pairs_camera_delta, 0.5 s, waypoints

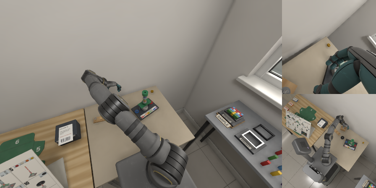R -187 -18 802, 2 64 76, 87 -38 30, 49, tips 13 8 104, 18 70 106, 3 71 105. Base. Camera 750, 0 -67 -74

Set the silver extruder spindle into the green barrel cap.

position x=-52 y=+32 z=+44 rotation rx=+0.0 ry=-8.7 rz=-8.7 grip=-1 thumb thumb_x=-1 thumb_y=+0 thumb_z=+0 index index_x=+0 index_y=+1 index_z=+0 middle middle_x=+0 middle_y=+0 middle_z=+0 | base forward=+0 left=+0 turn_left=+0.0
